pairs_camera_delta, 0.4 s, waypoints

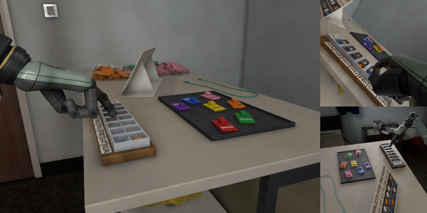R -159 46 481, 21 90 39, 79 -39 47, 0, tips 41 93 113, 37 132 145, 7 48 77, -13 45 71. Base. Camera 230, -3 -96 -29

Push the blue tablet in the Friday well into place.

position x=+2 y=+11 z=+4 rotation rx=+0.0 ry=-0.6 rz=+0.4 grip=+1 thumb thumb_x=+1 thumb_y=+1 thumb_z=+0 index index_x=+0 index_y=-1 index_z=+0 middle middle_x=+0 middle_y=+0 middle_z=+0 ring ring_x=+0 ring_y=+0 ring_z=+0 | base forward=+0 left=+0 turn_left=+0.0
